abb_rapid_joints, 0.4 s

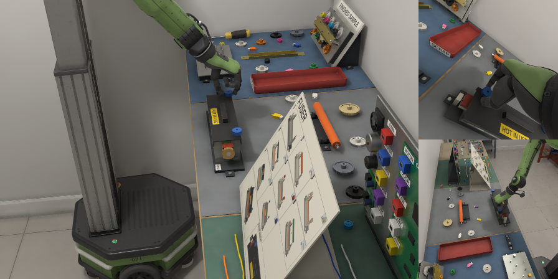R joints -54 96 119 -30 99, 366 -386 100, -1 2 -100, 100 -6 -1, 13, tips 15 28 124, 15 69 125, 6 43 74, -10 41 66. Torso joints 826. Base. Camera 158 -1817 843, 8 84 -53, 99 -14 -6
MoveAbsJ [-53.8,96.2,118.7,-29.9,99.4], vmax, fine, tool0;
g_MoveTo 12.9;
Set_thumb [15.2,28.1,124.1];
Set_index [15.3,68.9,125.3];
Set_middle [6.0,43.2,73.8];
Set_ring [-10.2,40.5,65.6];
Set_torso [826.0];
Set_base [0.0,0.0,0.0];

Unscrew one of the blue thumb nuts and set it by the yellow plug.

g_MoveTo 6.9;
Set_thumb [15.4,32.6,123.3];
Set_index [15.4,65.4,124.5];
Set_middle [6.1,43.4,71.2];
Set_ring [-10.2,40.5,63.1];
Set_base [0.1,0.0,0.0];
